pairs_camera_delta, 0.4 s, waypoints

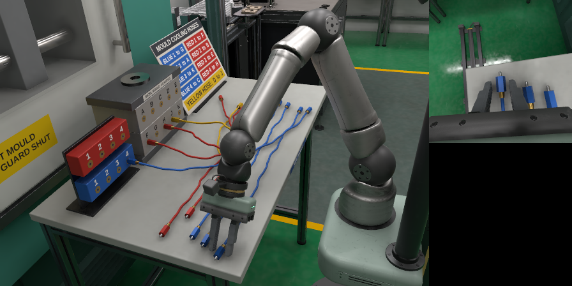R 14 230 867, -16 98 8, -88 -18 43, 29. Base. Camera 664, -8 -85 -52

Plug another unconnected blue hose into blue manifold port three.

position x=+0 y=+0 z=+0 grip=-29
